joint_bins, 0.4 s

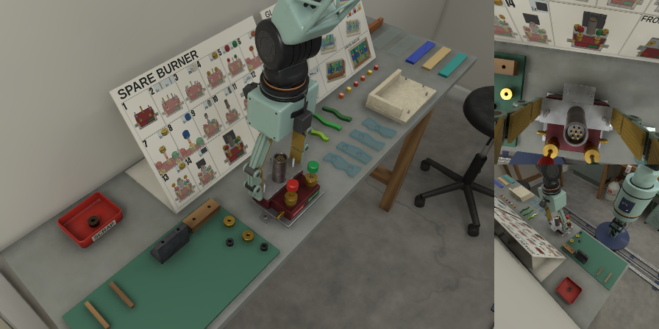R joints 16 44 103 0 33 -16, 779 -218 56, 0 0 -100, 0 -100 0, 133. Torso joints 147. Camera 408 293 753, 46 -51 -73, -74 -67 0

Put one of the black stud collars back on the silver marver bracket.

128 124 128 128 131 128 207 128
